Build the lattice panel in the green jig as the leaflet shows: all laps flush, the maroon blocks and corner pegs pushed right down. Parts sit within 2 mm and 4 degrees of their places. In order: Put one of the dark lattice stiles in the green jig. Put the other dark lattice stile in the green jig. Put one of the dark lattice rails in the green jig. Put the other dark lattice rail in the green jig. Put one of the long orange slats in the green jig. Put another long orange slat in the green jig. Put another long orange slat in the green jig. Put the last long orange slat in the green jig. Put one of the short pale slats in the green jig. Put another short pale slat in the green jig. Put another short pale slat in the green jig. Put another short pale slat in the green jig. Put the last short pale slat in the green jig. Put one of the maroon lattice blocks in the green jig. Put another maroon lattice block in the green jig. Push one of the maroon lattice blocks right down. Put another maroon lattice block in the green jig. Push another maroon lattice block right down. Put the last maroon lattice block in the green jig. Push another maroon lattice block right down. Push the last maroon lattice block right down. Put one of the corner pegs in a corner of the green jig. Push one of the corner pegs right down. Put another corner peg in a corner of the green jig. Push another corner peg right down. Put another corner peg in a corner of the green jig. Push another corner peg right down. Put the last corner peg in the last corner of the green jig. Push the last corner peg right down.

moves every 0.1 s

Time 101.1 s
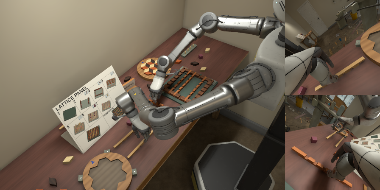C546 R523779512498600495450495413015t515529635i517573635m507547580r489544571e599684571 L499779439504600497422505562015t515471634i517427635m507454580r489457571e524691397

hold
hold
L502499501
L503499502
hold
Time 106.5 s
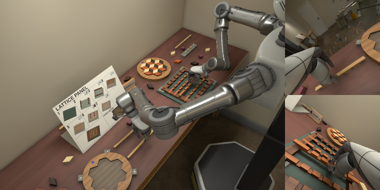C546 R582780550496600504422494562000t517542633i517563635m507548568r489546560e628685603 L499779440504600497422505562015t515471634i517427635m507454580r489457571e524691397

Rt505540477
Rt505540477
R501501500499501500500t505540477
R502503500497502499500t505540477
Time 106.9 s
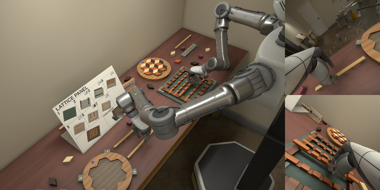C546 R581780549496600502422496563000t517542633i517563635m507548568r489546560e628686603 L499779440504600497422505562015t515471634i517427635m507454580r489457571e524691397

R502504501t505540477
R501504500t505540477
R501505500t505540477
R501504500t505540477
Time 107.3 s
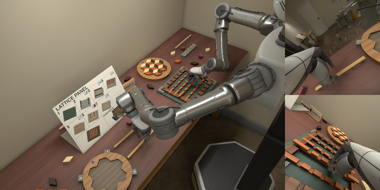C546 R581782550497600501423497563000t517542633i517563635m507548568r489546560e629687604 L499779440504600497422505562015t515471634i517427635m507454580r489457571e524691397

R502504500t505540477
R502504500t505540477
R501505500t505540477
R501504500t505540477
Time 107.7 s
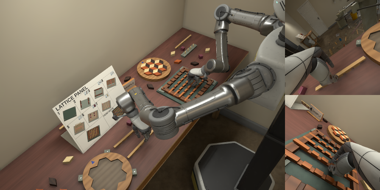C546 R581785549497600501423497563000t517542633i517563635m507548568r489546560e629689603 L499779440504600497422505562015t515471634i517427635m507454580r489457571e524691397

R501503501t505540477
R501503501t505540477e504507501
Rt505540477
Rt505540477
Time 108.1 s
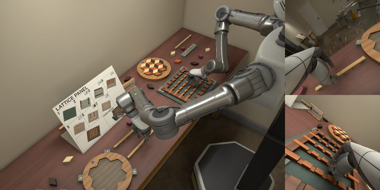C546 R581786550497600501423497563000t517542633i517563635m507548568r489546560e630691604 L499779440504600497422505562015t515471634i517427635m507454580r489457571e524691397

Rt505540477
Rt505540477
Rt503531485i506465482 L501500500t500498500
Rt501511496i502487496 L501505500t501495500i500504500
R501499500t500499500i500501500 L501511500t501495500
L501515500t501495500i500504500
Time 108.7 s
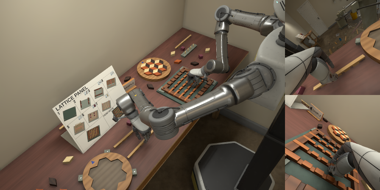C546 R581786550497600501423497563000t517540634i518565636m507548568r489546560e630691604 L499783440504600497422505562009t516467634i517430635m507453580r489457571e524693398

R502500500i500501500 L501516500t501496500i500504500
Rt500500499 L501513500t501496500i500504500
R501498500t500498499i500502499 L502508500t501496500i500504500
R501496500t499491500i499506499m500499503r500499503 L502503500t500496500i500505500
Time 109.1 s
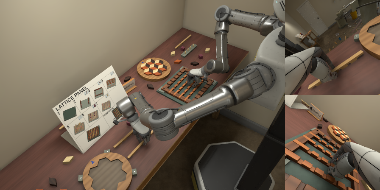C546 R581785550497600501423497563003t517538633i518566635m507548568r489546560e630691604 L499788440504600497422505562002t516462634i517434635m507453580r489457571e524697400

R501494500t498487500i499510499m500499505r500499506 L501500500t500496500i500505500
R502490500t499491501i499507500m500497506r500499507 L501499500t500501500i500503500
R502486501i499502501m500499508r500499506 L501500500t502484494i503516494m500500499r500500499
R501481506t500500501i500498501m500500507r500499505 L501499500t504467484i506531484m500500497r500500497
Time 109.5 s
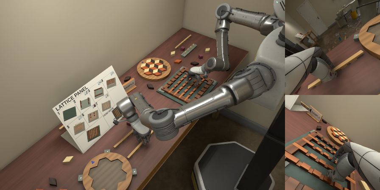C546 R582780550497600501423497563016t515528634i516574635m507546576r489545568e631689605 L499788440504600497422505562000t517460634i517438635m507453579r489456570e524697400

R501478514i500498500m499502505r500499504e508475509 L501497500t506456474i509541474m500500496
R501483527m499501502 L501489500t506457475r500500497
R502490539m500500501 L502480501t506457475m500500497r500500497
R503495548m500500501e534481519 L505471505500498500500t506459476i509541474m500500497r500500497
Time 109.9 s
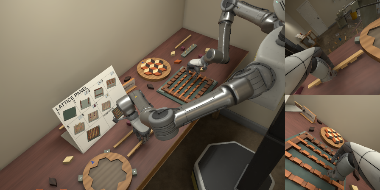C546 R581774563497600501423497563015t515528634i517573635m507547580r489544571e639679611 L499783440504600497422505562000t517458633i517437635m507453575r489456566e524695399

R503498553e534481517 L509467511500495500500t505459476m500500497r500500497
R502499555501499501500e535484515 L515475519500490500500t505459476m500500497r500499497
R502499554e533485513 L520486528500486499500t505459476m500500497r500499497
R502499554e531488510 L524494534500484499500t505459476m500500497r500499497
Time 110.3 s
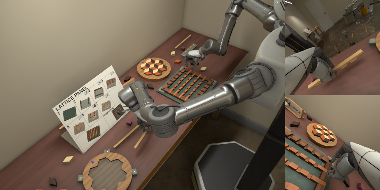C546 R582774587497600502422496562015t515528634i517573635m507547580r489544571e654671617 L506773450504600497412505548000t517458633i517437635m507453571r489455563e523690398

R502499554 L526498538500482499500t505459476m500500497r500499498
R503499554e531500507 L528499539501481499500t505459476i509542473m500499497
R502498553e527502506 L528499539501482500500t505459476r500498499e497507511
R502499554e520499503 L528499539501482500500t505459476m500499499e497507512
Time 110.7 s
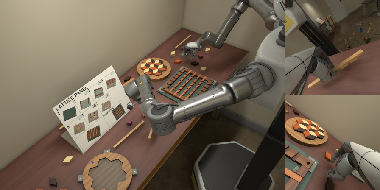C546 R582774611497600502422496562015t515528634i517573635m507547580r489544571e667669621 L517773467504600498403504523000t517458633i517437635m507452568r489454561e522693402

R502499554e514498502 L527499538501481499500t505460477e497507513
R502498554501500501500e509498501 L527500538501481499500t505460477
R502499553 L527500538501481500500t505460477
R502499553 L528500539501481500500t505460477
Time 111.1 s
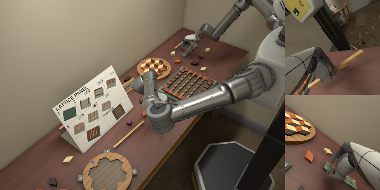C546 R583774635496600502422496562015t515528634i517573635m507547580r489544571e673668621 L529773484504600499400504495000t517458633i518437635m507452568r489453560e521695407

R502498553 L528499539501481499500t505460477
R501498553 L528499538501481499500t505460477
R501498553 L528500538502481500500t505460477
R501498553 L527501539502481500500t505460477e499509515
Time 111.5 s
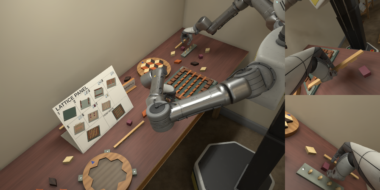C546 R583774659496600502422496562015t515528634i517573635m507547580r489544571e672670621 L540774501504600501406504467000t517458633i518437635m507452568r489453560e521700412

R502499552502500500500 L527500538501481500500t505460477
R501502549 L528499538501481500500t505460477
R502505543 L528499539502481500500t505460477
R501508530 L528499539502482500500t505460477
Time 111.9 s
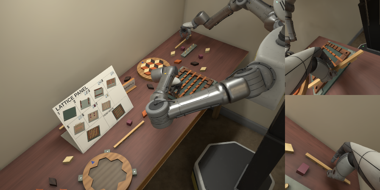C546 R583776680496600503421496562015t515528634i517573635m507547580r489544571e664674620 L552774518504600502418504442000t517458633i518437635m507452568r489453560e521704419

R501510518 L528500538502482500500t505460477
R500506507 L526501535502483500500t505460477
L523503531502485500500t505460477
R501499498 L517508523502488500500t505460477
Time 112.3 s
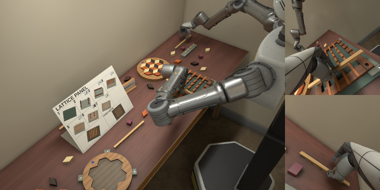C546 R583778683496600503421495562015t515528634i517573635m507547580r489544571e661679619 L562775533503600503434505425000t517458633i518437635m507452568r489453560e523712428

L511512513501492500500t505460477
L506512505t505460477
L502510501t505460477
Lt505460477
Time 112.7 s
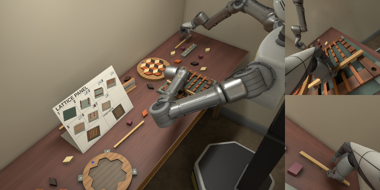C546 R583779683496600503422495562015t515528634i517573635m507547580r489544571e661679619 L563780535503600503438505422000t517458633i518437635m507452568r489453560e525718431

Lt505460477
L500499499501500501500t505460477
R501498499 Lt505460477
Lt505460477
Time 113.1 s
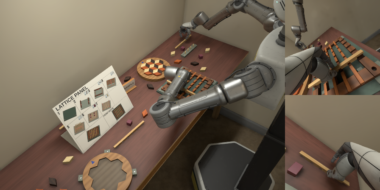C546 R583779683496600503422495562015t515528634i517573635m507547580r489544571e661679619 L563780535503600504438505422000t517458633i518437635m507452568r489453560e525719430

Lt505460477
Lt505460477
L500500498t505460477
R501499497 Lt505460477
L500499498t505460477
Lt505460477
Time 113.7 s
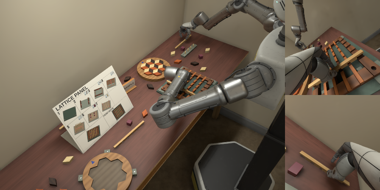C546 R583779683496600503422495562015t515528634i517573635m507547580r489544571e661679619 L563780535502600504438505422000t517458633i518437635m507452568r489453560e525719430

Lt505460477
Lt505460477i509543473
L500500498500500499500t505460477
L499502497501499498500t505460478
L499504497t505460478
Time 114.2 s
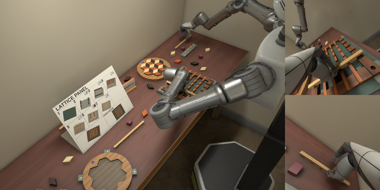C546 R583779683496600503422495562015t515528634i517573635m507547580r489544571e661679619 L563781535504600505439506421000t517458633i517437635m507452568r489453560e526719429

L500505498t505460478
L501505499501500500500t505460477
L500505499t505460477
L500505499t505460477
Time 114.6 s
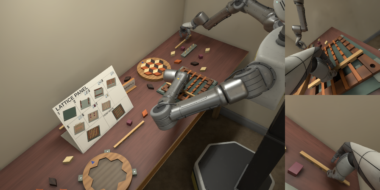C546 R583779683496600503422495562015t515528634i517573635m507547580r489544571e661679619 L563783535504600506439507421000t517458633i517437635m507452568r489453560e526720429

L501504499t505460477
L501504499t505460477
L500505498t505460477
L500504498t505460477
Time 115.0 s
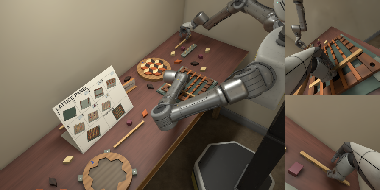C546 R583779683496600503422495562015t515528634i517573635m507547580r489544571e661679619 L563785535504600506439507421000t517458633i517437635m507452568r489453560e527721429

L500505499t505461478
R500499499 Lt505461478
R500499499 L500499499t505461478
Lt505461478
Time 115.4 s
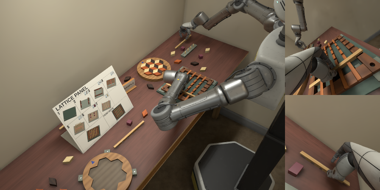C546 R583779683496600503422495562015t515528634i517573635m507547580r489544571e661680619 L563784535504600506439507421000t517458633i517437635m507452568r489453560e527721429

Lt505461477
Lt505460477
Lt505461478
Lt505461478
Lt505461478
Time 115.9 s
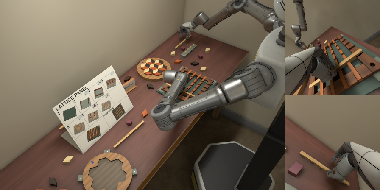C546 R583779683496600503422495562015t515528634i517573635m507547580r489544571e661679619 L563784535504600506439507421000t517458633i517437635m507452568r489453560e527721429

L501496498t505461478
L501492498t505461478
L501491499t505461478i510543472
L500493499t505461478
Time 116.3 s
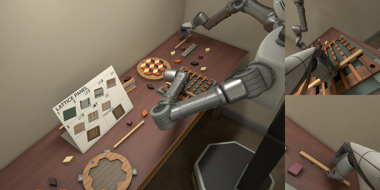C546 R583779683496600503422495562015t515528634i517573635m507547580r489544571e661679619 L563782535504600506439507421000t517458633i517437635m507452568r489453560e526720429

L500496499t505461478
Lt505461478
L501499499t505461478
Lt505461478
Lt505461478
L501501499500501500500t505461478
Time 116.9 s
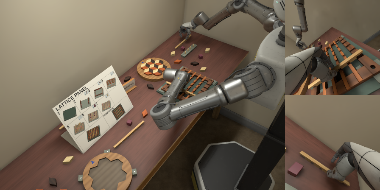C546 R583779683496600503422495562015t515528634i517573635m507547580r489544571e661679619 L563781535504600506438507421000t517458633i517437635m507452568r489453560e526720429

L501503499501502500500t505461478i510543472
L500504499t505461478
L500504498t505461478
L501504498t505461478
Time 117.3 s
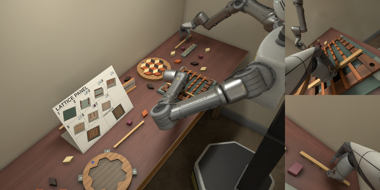C546 R583779683496600503422495562015t515528634i517573635m507547580r489544571e661679619 L563783535504600506437508422000t517458633i517437635m507452568r489453560e526720429

L501504499t504461478
L500504499t504461478
L500504499t504461478
L501504499t504461478
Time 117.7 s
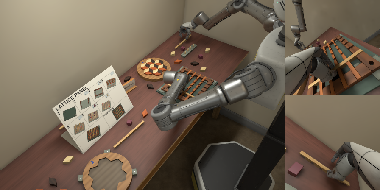C546 R583779683496600503422495562015t515528634i517573635m507547580r489544571e661679619 L563786535504600506437508423000t517458633i517437635m507452568r489453560e527721429

Lt504461478
L500501499t504461478
Lt504461478
Lt504461478
Lt504461478
R501500498t500502500 Lt503469485i507535481
R501505498t501505500i500496500 L500500499t500489496i502513495
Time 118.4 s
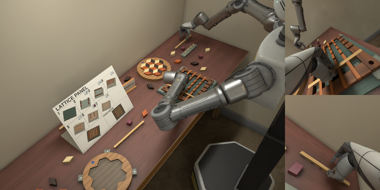C546 R583779683496600503422495562015t515529634i517573635m507547580r489544571e661680619 L563786535504600507437508423000t517458633i517437635m507452568r489453560e527722429

R501512499t501505500 Lt500501500i500499500
R500516499t501505500i500496500
R500517498t501504500i500496500 L500501499i500499500
R501513498t501504500i500496500 L500500499t500500499
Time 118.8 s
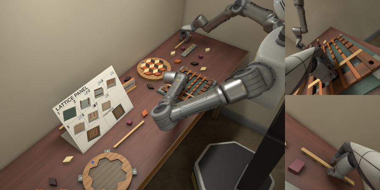C546 R583786683496600503421495562007t516535634i517569635m507547580r489544571e660686618 L563786535504600506437508422001t517460634i517434635m507452568r489453560e527722429

R501507499t501504500i500496500 L500499499t500502500i500498500
R501503498t500504500i500495500 L501497499t498509500i499493500m500501503r500501503
R500500498t500504500i500495500 L501494499t498513501i499490500m500503505r500503506
R501500498t500499500i500497500 L500489499t498509500i499493500m500501507r500503507
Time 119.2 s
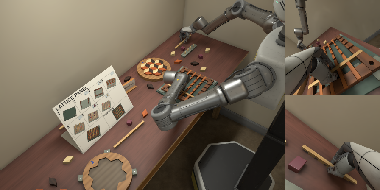C546 R583788683496600503422495562001t516538635i517564636m507547580r489544571e660689618 L563785535504600506437508422011t516468634i516428635m507453571r489455563e527721429

Rt502516494i503484494m500500499r500500499 L499484498t499504500i500498500m500500504r500502507
Rt504533484i506469484m500500496r500500497 L496480495500498500500i500502500m500500503
R501497498t506545474i509459474 L492478489499495500500m500500502r500500503
R501488498t506543475m500500497r500500497 L483482480499491500500m500500502
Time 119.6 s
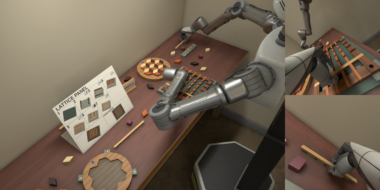C546 R583788683496600503422495562000t517540634i518562635m507547577r489544569e660689618 L561777533504600506440507420016t515472634i516426635m507454576r489457570e525717426

R501478497t506543475m500500497r500500497 L474489472500486500500m500500502r500500501
R501470492500498500500t506542476i509459474m500500497r500500497 L468496466500483500500m500500502
R501468485500495500500t506541476i509458473m500500497r500500497 L465499464500481500500m499500502
R502475474500491500500t505541476m500500497r500501497 L465500463500480500500m499500502
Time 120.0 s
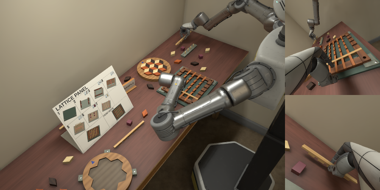C546 R583777680496600504419494559000t517542633i517562635m507547574r489544565e664678620 L547774519502600507462507408016t515472634i516427635m507454578r489457571e527713407

R503486464499487500500t505541476m500500497r500501497 L465500464500481500500m500499502
R503494457499483500500t505541476m500500497r500501497 L465500464500481500500m500499502
R503499454499482500500t505541476m500500497 L465500464499481501500
R503501452499481500500t505541476m500500497r500501498 L464500463499480501500
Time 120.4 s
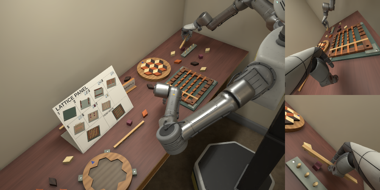C546 R584773663495600503408494539000t517542633i517563635m507548570r489545561e674673622 L531774504501600507490507401016t515472634i516427635m507453580r489457571e532709389

R503500451499481500500t505541476m500501498 L464500463499480500500
R503500450499481500500t505541477r500501499 L464501464500480500500
R502500451499481500500t505541477m500501499 L465500464500481501500
R503501451499481499500t505541477 L464500464499481501500
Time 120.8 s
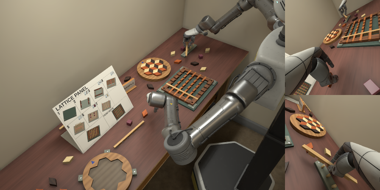C546 R585773642495600502401494512000t517542633i517563635m507549568r489546560e680672622 L515774488499600506520506402016t515472634i516427635m507453580r489457571e539704376

R503501452498481499500t505540477 L464500464499481500500
R503501452498481500500t505540477 L465500464500480500500
R502500451499481500500t505540477 L465500465500480501500
R503500451499481500500t505540477 L465500464499480501500
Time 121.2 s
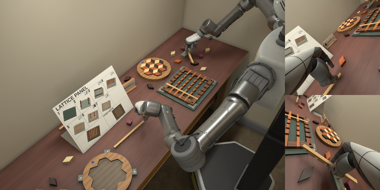C546 R585773621495600500401495484000t517542633i517563635m507549568r489546560e680670622 L499774472498600506548506412016t515472634i516427635m507453580r489457571e545701368

R503500451499481500500t505540477 L465500465499481500500
R502500452499481499500t505540477 L467503467499482500500
R502500452499481499500t505540477 L471506471499484501500
R503500452499481500500t505540477 L479509479500488501500
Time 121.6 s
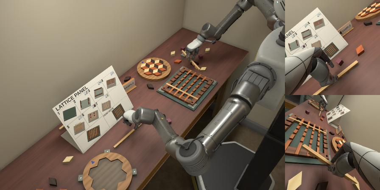C546 R586773600495600499410495457000t517542633i517563635m507549568r489546560e676668622 L485775458497600504569505428016t515472634i516427635m507453580r489457571e548702365

R503500452499482500500t505540477 L489511487500493501500
R503500452499482499500t505540477 L496507494
R503500452499481499500t505540477
R503501456499483500500t505540477 L501500500500499500500
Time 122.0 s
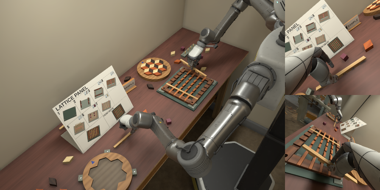C546 R587774579497600497425496434000t517542633i517563635m507549568r489546560e667667620 L481779454496600504574506433016t515472634i516427635m507453580r489457571e550705364

R502503462499485500500t505540477
R502507472500489500500t505540477
R502511484500493500500t505540477
R502512492t505540477
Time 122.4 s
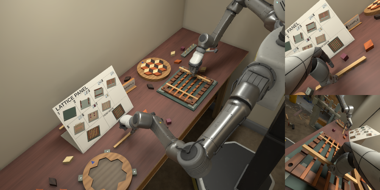C546 R587777566497600497438496422000t517542633i517563635m507549568r489546560e659669619 L481779454496600504574505433016t515472634i516427635m507453580r489457571e550705364

R502509498t505540477
R502504500t505540477
Rt505540477
Rt505540477i510457472
R501500500t505540477
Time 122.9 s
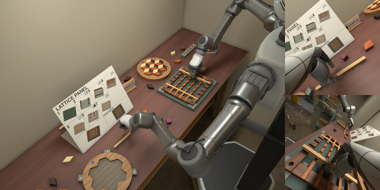C546 R588780565497600496438495422000t517542633i517563635m507549568r489546560e658672619 L481779454496600504574505433016t515472634i516427635m507453580r489457571e550705364

Rt505540477
Rt505540477
R502499501t505540477 L502498501
R502500502t505540477 L502498502
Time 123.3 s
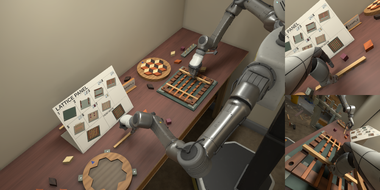C546 R588780566497600496438495422000t517542633i517563635m507549568r489546560e658672619 L481779454496600504574505433016t515472634i516427635m507453580r489457571e550705365

Rt505540477
Rt505539477
R501499500t505539477
Rt505539478
R501500500t505539478
R502502501501499500500t505539478
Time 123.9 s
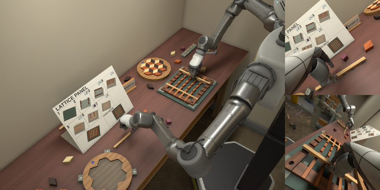C546 R588780566497600496438495422000t517542633i517563635m507549568r489546560e659672619 L481779454496600504574505433016t515472634i516427635m507453580r489457571e550705365

R502504501t504539478
R501505501t504539478
R501505501t504539478
R502504500t504539478
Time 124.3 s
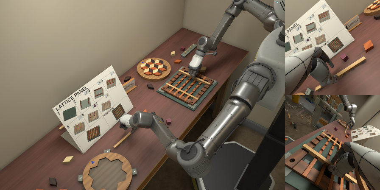C546 R588783566497600497439496421000t517542633i517563635m507549568r489546560e658674618 L481779454496600504574505433016t515472634i516427635m507453580r489457571e550705365

R501504500t504539478
R501504500t504539478
R501504500t504539478
R501506500t504539478
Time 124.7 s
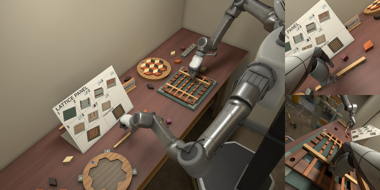C546 R588784566497600497439496421000t517542633i517563635m507549568r489546560e658675618 L481779454496600504574505433016t515472634i516427635m507453580r489457571e550705365

R501507500t504539478
R501499500t504540478
Rt504540478
R501500500t504539478
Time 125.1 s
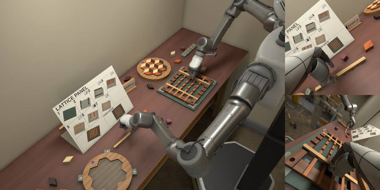C546 R588784566497600497439496421000t517542633i517563635m507549568r489546560e658675618 L481779455496600504574505433016t515472634i516427635m507453580r489457571e550705365

Rt504539478
Rt504539478
Rt504539478
Rt504539478
R501498500t504539478
R501496500t504539478
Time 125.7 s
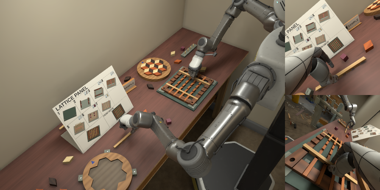C546 R588784566497600497439496421000t517542633i517563635m507549568r489546560e658675618 L481779454496600504574505433016t515472634i516427635m507453580r489457571e550705365

R501496500t504539478
R502496500t504539478
Rt504539478
Rt504539478
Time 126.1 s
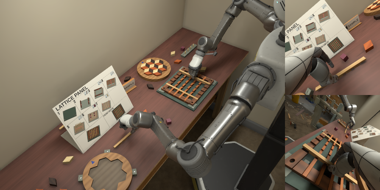C546 R588782566497600497439496421000t517542633i517563635m507549568r489546560e658674618 L481779454496600504574505433016t515472634i516427635m507453580r489457571e550705365

Rt504539478
Rt504539478
Rt504539478
R501501500502499499500t504539478
R501503500504499498500t504539478
